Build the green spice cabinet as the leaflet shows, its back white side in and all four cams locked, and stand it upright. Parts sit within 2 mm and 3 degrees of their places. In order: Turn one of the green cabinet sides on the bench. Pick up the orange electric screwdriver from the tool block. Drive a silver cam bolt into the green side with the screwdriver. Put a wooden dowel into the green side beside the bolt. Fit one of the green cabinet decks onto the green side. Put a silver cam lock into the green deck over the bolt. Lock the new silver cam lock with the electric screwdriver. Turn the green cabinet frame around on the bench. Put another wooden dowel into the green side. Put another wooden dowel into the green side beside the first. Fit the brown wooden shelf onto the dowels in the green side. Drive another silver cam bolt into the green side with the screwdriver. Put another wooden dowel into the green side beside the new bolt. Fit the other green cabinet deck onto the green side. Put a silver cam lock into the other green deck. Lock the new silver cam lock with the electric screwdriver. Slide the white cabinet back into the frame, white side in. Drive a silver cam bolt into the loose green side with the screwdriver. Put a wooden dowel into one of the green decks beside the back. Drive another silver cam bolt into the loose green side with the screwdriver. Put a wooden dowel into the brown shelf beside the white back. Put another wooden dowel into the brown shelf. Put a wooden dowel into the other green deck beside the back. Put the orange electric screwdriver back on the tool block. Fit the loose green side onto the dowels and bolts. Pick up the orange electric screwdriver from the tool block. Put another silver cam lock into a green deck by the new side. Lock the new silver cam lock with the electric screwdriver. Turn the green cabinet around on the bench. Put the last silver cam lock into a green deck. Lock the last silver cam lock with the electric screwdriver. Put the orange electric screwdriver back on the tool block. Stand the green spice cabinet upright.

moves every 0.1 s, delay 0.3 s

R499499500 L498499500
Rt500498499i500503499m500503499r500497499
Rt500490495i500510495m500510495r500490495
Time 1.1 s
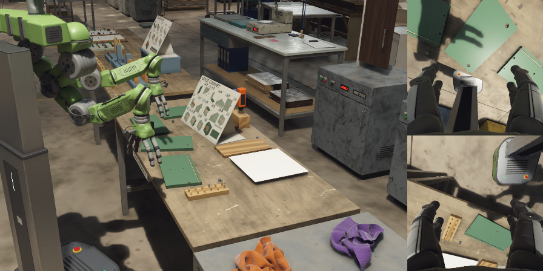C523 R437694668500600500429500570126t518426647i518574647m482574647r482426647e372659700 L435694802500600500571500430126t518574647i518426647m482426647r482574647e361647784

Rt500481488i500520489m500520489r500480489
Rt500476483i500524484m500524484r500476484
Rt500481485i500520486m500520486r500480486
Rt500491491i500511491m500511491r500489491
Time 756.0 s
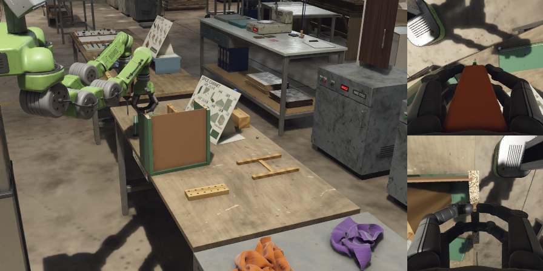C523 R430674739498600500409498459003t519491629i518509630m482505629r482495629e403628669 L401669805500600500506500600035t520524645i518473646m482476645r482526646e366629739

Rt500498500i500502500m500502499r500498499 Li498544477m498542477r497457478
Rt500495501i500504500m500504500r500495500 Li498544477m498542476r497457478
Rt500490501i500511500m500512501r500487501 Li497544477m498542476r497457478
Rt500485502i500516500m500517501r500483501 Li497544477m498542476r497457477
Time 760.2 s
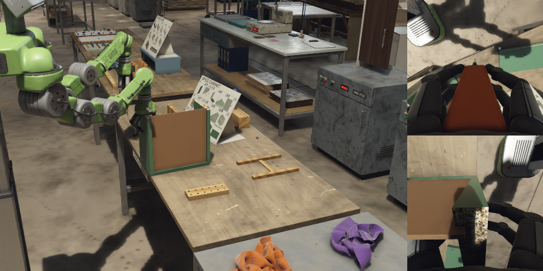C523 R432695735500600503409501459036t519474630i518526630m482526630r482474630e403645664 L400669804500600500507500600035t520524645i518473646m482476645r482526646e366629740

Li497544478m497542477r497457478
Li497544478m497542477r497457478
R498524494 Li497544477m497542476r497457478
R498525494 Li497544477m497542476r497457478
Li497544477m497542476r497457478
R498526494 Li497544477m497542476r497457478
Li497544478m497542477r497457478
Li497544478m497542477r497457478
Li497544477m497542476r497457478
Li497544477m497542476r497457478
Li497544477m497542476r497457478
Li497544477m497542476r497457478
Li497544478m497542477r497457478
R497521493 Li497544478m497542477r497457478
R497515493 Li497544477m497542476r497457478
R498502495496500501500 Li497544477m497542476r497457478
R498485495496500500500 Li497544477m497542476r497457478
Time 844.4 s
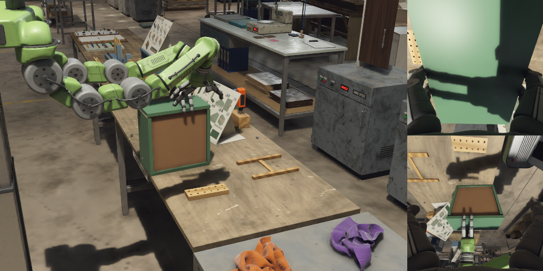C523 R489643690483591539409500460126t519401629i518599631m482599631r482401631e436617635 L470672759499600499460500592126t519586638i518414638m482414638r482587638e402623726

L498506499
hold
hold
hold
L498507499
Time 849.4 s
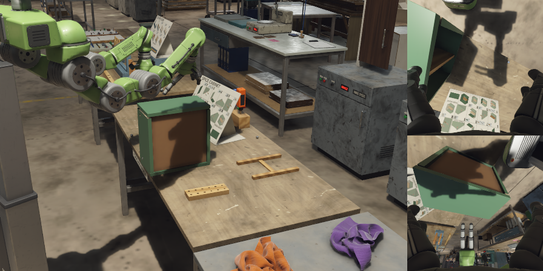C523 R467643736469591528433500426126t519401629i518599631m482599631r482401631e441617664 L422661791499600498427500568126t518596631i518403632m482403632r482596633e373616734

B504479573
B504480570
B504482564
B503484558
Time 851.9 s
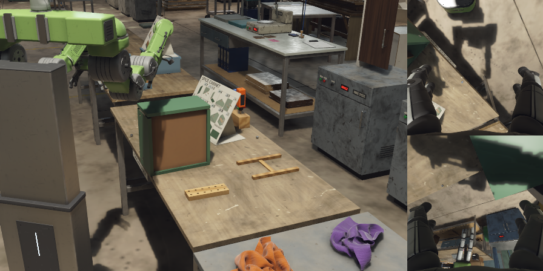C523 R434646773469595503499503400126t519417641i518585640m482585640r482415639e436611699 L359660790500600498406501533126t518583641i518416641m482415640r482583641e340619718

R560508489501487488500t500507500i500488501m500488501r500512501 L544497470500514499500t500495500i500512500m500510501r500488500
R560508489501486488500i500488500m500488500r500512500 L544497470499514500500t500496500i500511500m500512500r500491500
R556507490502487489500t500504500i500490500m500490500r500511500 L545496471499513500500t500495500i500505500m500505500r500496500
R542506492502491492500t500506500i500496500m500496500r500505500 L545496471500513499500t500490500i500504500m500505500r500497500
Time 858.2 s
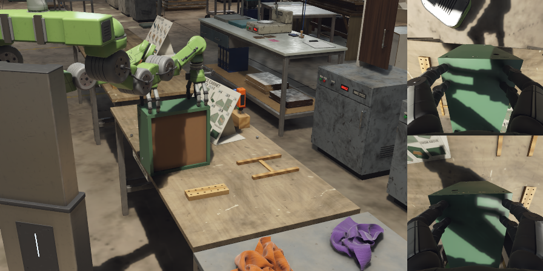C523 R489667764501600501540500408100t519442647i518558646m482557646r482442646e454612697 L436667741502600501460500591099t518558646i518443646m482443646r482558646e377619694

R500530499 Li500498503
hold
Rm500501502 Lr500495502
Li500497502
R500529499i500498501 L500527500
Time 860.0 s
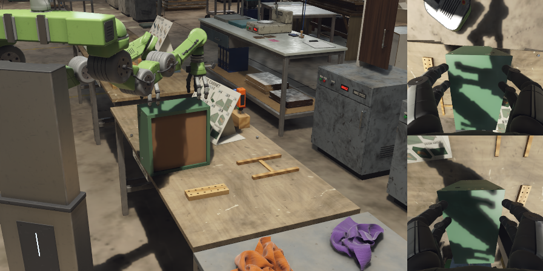C523 R489659764500600499541500409099t519442647i518557646m482557647r482443647e454607696 L436658741498600500460500591098t519557647i518443647m482442646r482556647e378612694

R498500498 L497501499
R498500498
R499500498
hold
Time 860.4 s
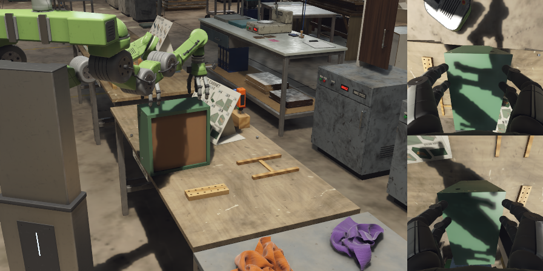C523 R490659765499600499541499409099t519442647i518557646m482557647r482443647e454607697 L437659742498600499460500591098t519557647i518443647m482442646r482557647e378612694

hold
hold
hold
hold
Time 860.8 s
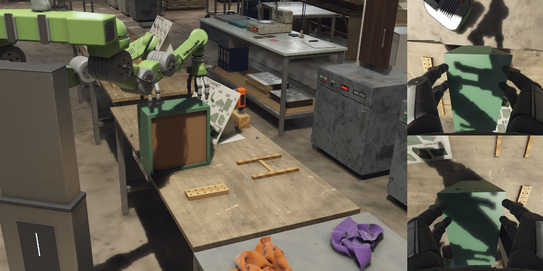C523 R490660765499600499541499409099t519442647i518557646m482557647r482443647e454607697 L437659742498600500460500591098t519557647i518443647m482442646r482557647e378612694

hold
hold
R497499497
R497498497
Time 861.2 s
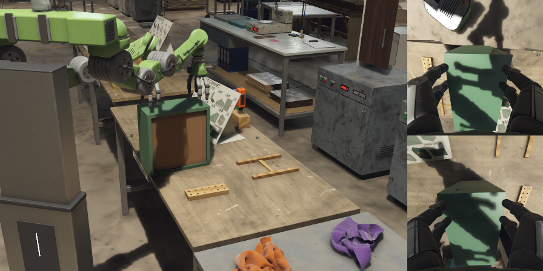C523 R490660765499600499541499409099t519442647i518557646m482557647r482443647e454607697 L437659742498600500460500591098t519557647i518443647m482442646r482557647e378612694

hold
hold
hold
Lt500502500i500498500m500498501r500502501
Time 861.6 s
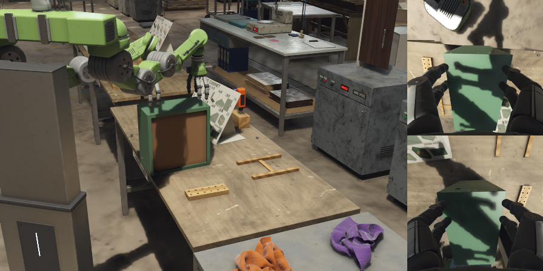C523 R489659765499600499541500409099t519442647i518557646m482557647r482443647e454607697 L437659742498600500460500591098t519557647i518443647m482442646r482557647e378612694

Lt500507500i500493500m500494501r500507501
Lt500511501i500488500m500488501r500513501
Lt500511501i500486500m500487500r500514500
Lt500510499i500490499m500490499r500510499
Lr500504499
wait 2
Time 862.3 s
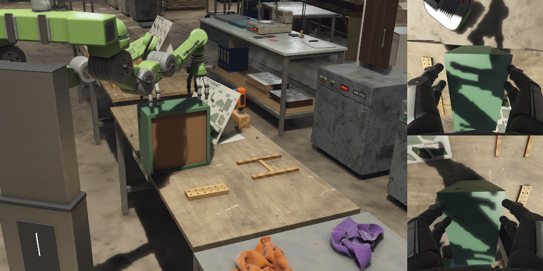C523 R489659765499600499541499409099t519442647i518557646m482557647r482443647e454607697 L437659742498600500460500591121t519568648i518431647m482430647r482570648e378612694

hold
B501501499
B505502496
B509503492
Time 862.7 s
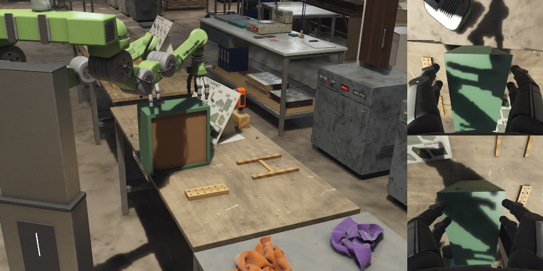C523 R489659765499600499541499409099t519442647i518557646m482557647r482443647e454607697 L437659742498600500460500591126t519574646i518426646m482426646r482574647e378612694

B512505488
B516507485
B520508482
B524509479
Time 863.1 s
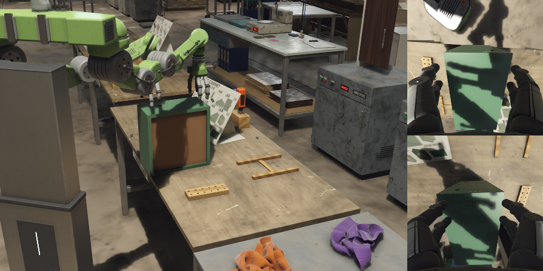C523 R491659765499600499540500408099t519442647i518557646m482557647r482443647e455607698 L438659742498600500461499592126t519574646i518426646m482426646r482574647e379612696

B527510476
B530512473
B533513469
B536514466
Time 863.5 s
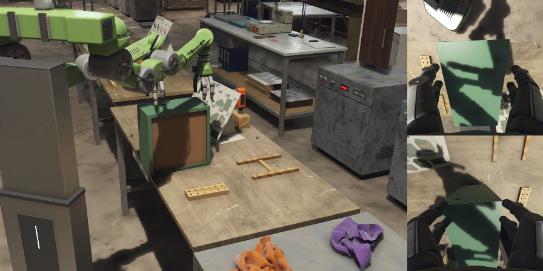C523 R497659767499600499535499406099t519442647i518557646m482557647r482443647e458607702 L443659748498600500466500594126t519574646i518426646m482426646r482574647e382612705

B539514465
B541515463
B544516460
B546517458
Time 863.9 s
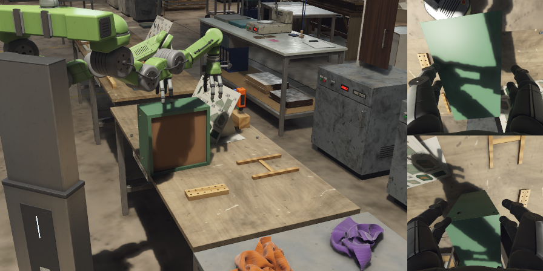C523 R508659769499600499526500403099t519442647i518557646m482557647r482443647e463607708 L453659755498600500475500597126t519574646i518426646m482426646r482574647e388612718

B548518457
B549518455
B550519454
B551519453
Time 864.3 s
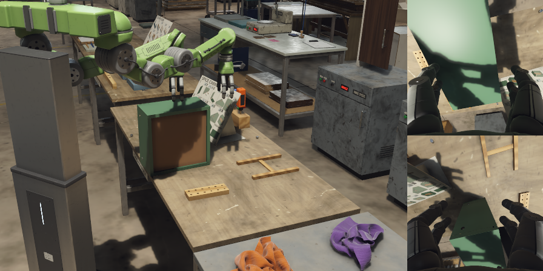C523 R524659772499600499514500401099t519442647i518557646m482557647r482443647e471607716 L467659764498600500487500599126t519574646i518426646m482426646r482574647e398612735

B552519453
B553519452
B553519452
B552519453
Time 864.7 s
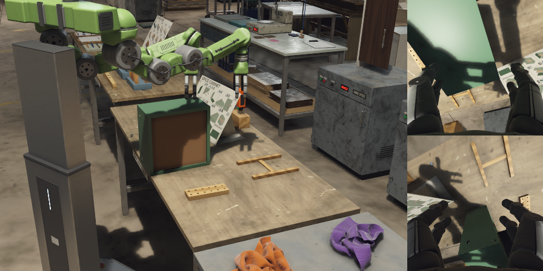C523 R541659771499600499500499400099t519442647i518557646m482557647r482443647e481607724 L484659772498600500501500600126t519574646i518426646m482426646r482574647e411612753

B552519453
B551519453
B549519455
B549518456
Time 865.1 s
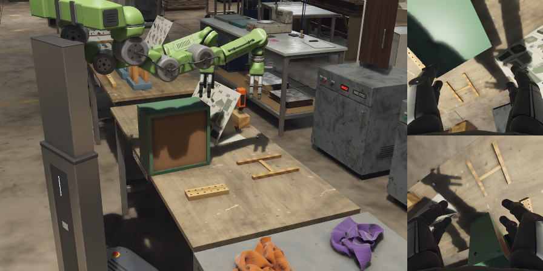C523 R560659769499600500485499401099t519442647i518557646m482557647r482443647e493607730 L503659778498600501515500599126t519574646i518426646m482426646r482574647e428612769

B547517457
B545517458
B543516461
B541515463
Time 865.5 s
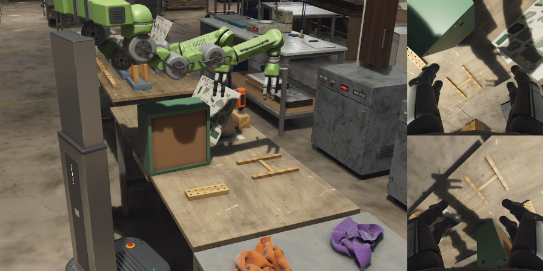C523 R576659764499600500472499404099t519442647i518557646m482557647r482443647e505607735 L521659781498600501529500596126t519574646i518426646m482426646r482574647e446612783

B538514465
B535514468
B532513471
B529511473
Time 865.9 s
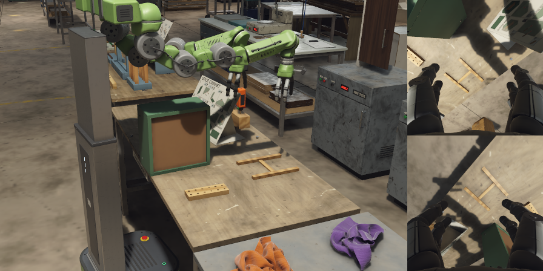C523 R590659757499600500460499408099t519442647i518557646m482557647r482443647e516607737 L538659781498600501540500591126t519574646i518426646m482426646r482574647e464612792

B525510476
B522509480
B519507483
B515506486
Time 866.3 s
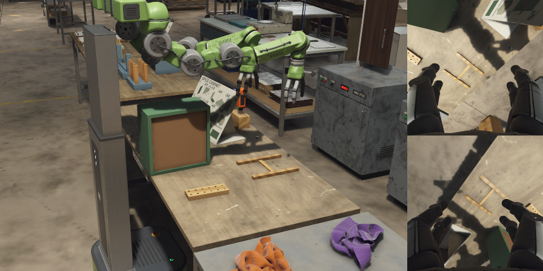C523 R600659751499600500452499412099t519442647i518557646m482557647r482443647e524607738 L550659780498600501549500587126t519574646i518426646m482426646r482574647e477613797

B511505490
B507503494
B503501497
hold
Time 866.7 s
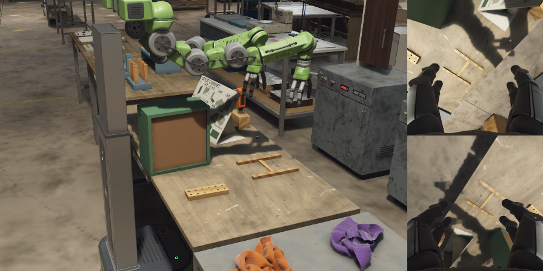C523 R606660747499600500447499415099t519442647i518557646m482557647r482443647e529607739 L557659778498600501553500584126t519574646i518426646m482426646r482574647e485612800

hold
hold
hold
hold
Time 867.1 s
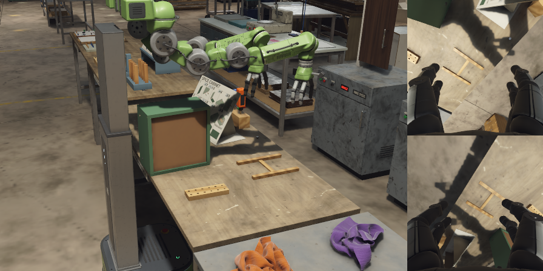C523 R607659747499600500446499416099t519442647i518557646m482557647r482443647e530607739 L559659778498600501554500584126t519574646i518426646m482426646r482574647e487613801

hold
hold
hold
hold
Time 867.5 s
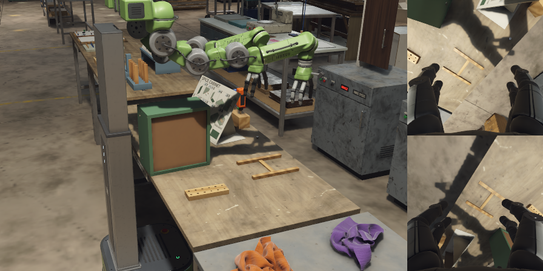C523 R607659746499600500446499416099t519442647i518557646m482557647r482443647e531607739 L559659778499600501555500584126t519574646i518426646m482426646r482574647e487612801

hold
hold
hold
R498498500
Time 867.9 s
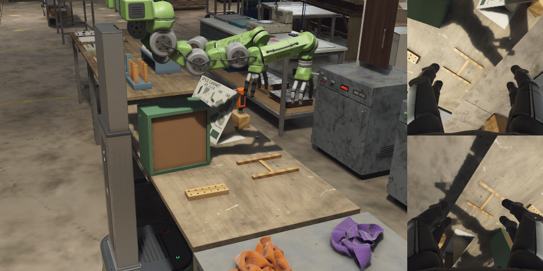C523 R607659746499600500446499416099t519442647i518557646m482557647r482443647e530607739 L559659778499600501554500584126t519574646i518426646m482426646r482574647e487613801

hold
hold
hold
L497499508500498500500t500493500i500506500m500506500r500494500
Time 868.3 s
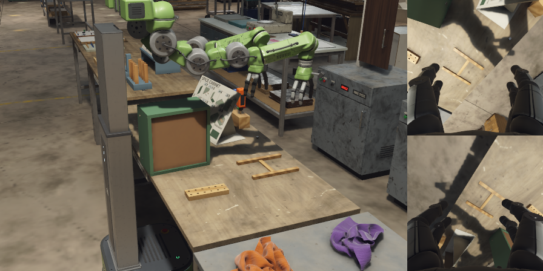C523 R607659746499600500446499416099t519442647i518557646m482557647r482443647e531607739 L559659778499600501554500584126t519574646i518426646m482426646r482574647e487613801

R497499501 L496499517500496500500t500488500i500512500m500512500r500489500
L495499532500492500500t500488500i500512500m500512500r500488500
L494499544500489500500t500491500i500512500m500511500r500489500
L494500551500487499500t500494500i500512500m500512500r500489500
L493501553500486499500t500496500i500512500m500512500r500489500
